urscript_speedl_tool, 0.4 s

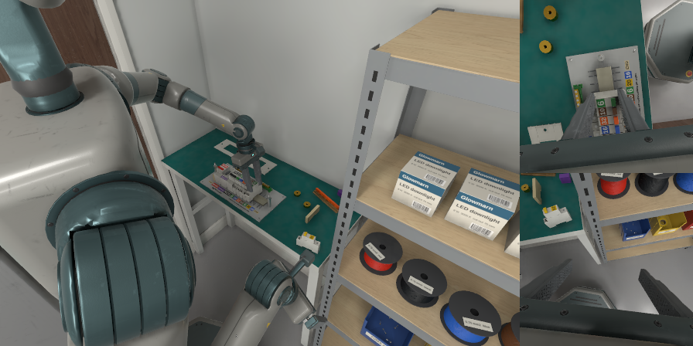R 82 750 367, 35 88 33, 51 12 -85, 128. L -60 807 857, 10 99 -9, -67 0 -75, 43. Base. Camera 883, -3 66 75, 100 5 0

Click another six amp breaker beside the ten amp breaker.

speedl(in_tool([-0.001, 0.001, -0.001, 0.00, 0.00, 0.00]), a=5) # right
rq_move(0) # right
speedl(in_tool([-0.005, 0.002, 0.036, 0.00, 0.00, 0.00]), a=5) # left
rq_move(193) # left
set_base([0.000, 0.000, 0.000])
